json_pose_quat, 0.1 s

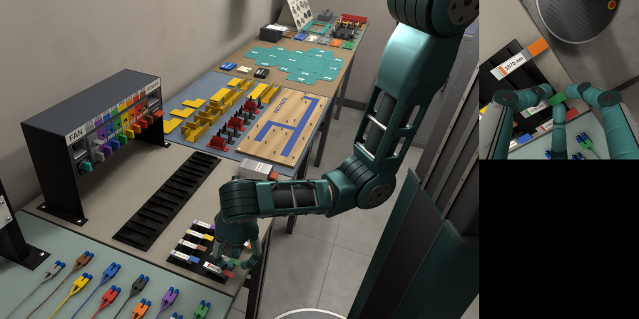R 334 19 29, -6 3 -100, -3 100 3, 22, tips 0 -20 153, 17 10 153, -17 10 152. Base. Camera 395 551 684, -8 -81 -58, -100 4 7
{"arm": {"position": [0.334, 0.019, 0.029], "rotation": [0.031, 0.018, -0.999, -0.017], "gripper": 0.022, "thumb": [0.000, -0.020, 0.153], "index": [0.017, 0.010, 0.153], "middle": [-0.017, 0.010, 0.152]}, "base": [0.000, 0.000, 0.000]}

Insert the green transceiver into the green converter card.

{"arm": {"gripper": 0.023, "thumb": [0.000, -0.019, 0.152], "index": [0.017, 0.009, 0.153]}}
